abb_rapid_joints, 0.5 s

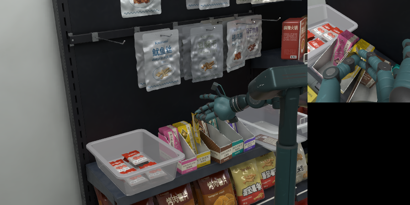R joints -32 0 107 -38 10 63, 370 462 1285, 25 88 -39, 95 -16 25, 0, tips 0 -7 144, 35 86 142, 12 7 149, -12 3 146, -35 85 142. Camera -968 250 1785, 91 27 -31, 26 -96 -7
MoveAbsJ [-32.3,-0.5,107.2,-38.5,10.1,62.8], vmax, fine, tool0;
g_MoveTo 0.0;
Set_thumb [0.0,-7.0,144.1];
Set_index [34.5,85.6,141.5];
Set_middle [11.5,7.0,149.3];
Set_ring [-11.5,3.5,145.7];
Set_little [-34.5,84.7,141.6];

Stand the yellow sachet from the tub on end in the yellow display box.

MoveAbsJ [-43.7,-0.8,112.6,-18.9,6.6,64.3], vmax, fine, tool0;
g_MoveTo 0.6;
Set_thumb [0.0,-2.8,142.7];
Set_index [34.5,87.3,140.2];
Set_middle [11.5,-3.6,144.5];
Set_ring [-11.5,2.1,145.2];
Set_little [-34.5,87.5,140.1];
